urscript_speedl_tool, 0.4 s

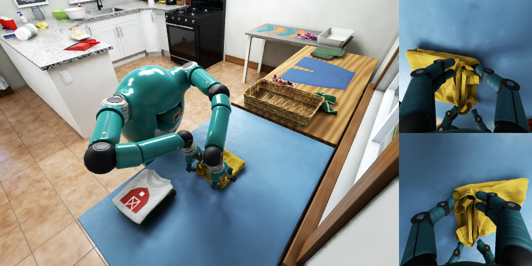R -27 750 613, 21 95 23, 65 -31 70, 37, tips 0 -28 145, 12 27 147, -12 27 146. L 83 747 518, 22 95 23, -64 32 -70, 38, tips 0 28 146, 12 -27 147, -12 -27 147. Base. Camera 1574, -2 66 75, 100 3 0

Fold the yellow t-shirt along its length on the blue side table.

speedl(in_tool([-0.001, -0.012, -0.003, 0.04, -0.01, 0.00]), a=5) # right
rq_move(180) # right
set_thumb([0.000, 0.000, 0.000]) # right
set_index([0.000, 0.000, 0.000]) # right
set_middle([0.000, 0.000, 0.000]) # right
speedl(in_tool([-0.001, 0.013, -0.005, -0.05, -0.01, 0.00]), a=5) # left
rq_move(179) # left
set_thumb([0.000, 0.000, 0.000]) # left
set_index([0.000, 0.000, 0.000]) # left
set_middle([0.000, 0.000, 0.000]) # left
set_base([0.000, 0.000, 0.000])
